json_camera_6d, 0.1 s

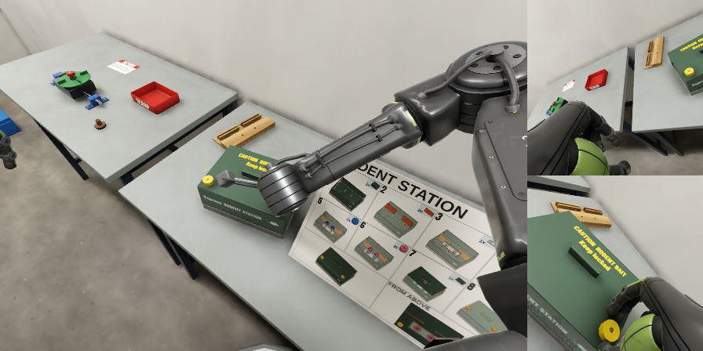R 39 67 605, 0 64 77, 24 -74 63, 35, tips 15 22 124, 24 71 125, 6 72 125, -10 40 62, -21 39 56. L -404 -8 388, -1 65 76, -15 75 -64, 11, tips 15 -29 124, 15 -65 126, 6 -44 74, -10 -40 66, -21 -39 59. Base. Camera 624, 0 -65 -76
{"right": {"position": [0.039, 0.067, 0.605], "rotation": [-0.971, -0.186, 0.152, 0.240, -0.742, 0.626], "gripper": 0.035, "thumb": [0.015, 0.022, 0.124], "index": [0.024, 0.071, 0.125], "middle": [0.006, 0.072, 0.125], "ring": [-0.010, 0.040, 0.062], "little": [-0.021, 0.039, 0.056]}, "left": {"position": [-0.404, -0.008, 0.388], "rotation": [0.989, 0.116, -0.090, -0.147, 0.750, -0.645], "gripper": 0.011, "thumb": [0.015, -0.029, 0.124], "index": [0.015, -0.065, 0.126], "middle": [0.006, -0.044, 0.074], "ring": [-0.010, -0.040, 0.066], "little": [-0.021, -0.039, 0.059]}, "base": [0.000, 0.000, 0.000]}

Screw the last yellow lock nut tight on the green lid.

{"right": {"position": [0.039, 0.068, 0.606], "rotation": [-0.980, 0.148, -0.136, -0.201, -0.749, 0.632], "gripper": 0.035, "thumb": [0.015, 0.022, 0.124], "index": [0.024, 0.071, 0.125], "middle": [0.006, 0.072, 0.125], "ring": [-0.010, 0.040, 0.064], "little": [-0.021, 0.040, 0.058]}, "left": {"position": [-0.404, -0.007, 0.389], "rotation": [0.989, 0.116, -0.089, -0.147, 0.749, -0.646], "gripper": 0.010, "thumb": [0.015, -0.028, 0.124], "index": [0.015, -0.065, 0.126], "middle": [0.006, -0.043, 0.074], "ring": [-0.010, -0.040, 0.066], "little": [-0.021, -0.039, 0.058]}, "base": [0.000, 0.000, 0.000]}
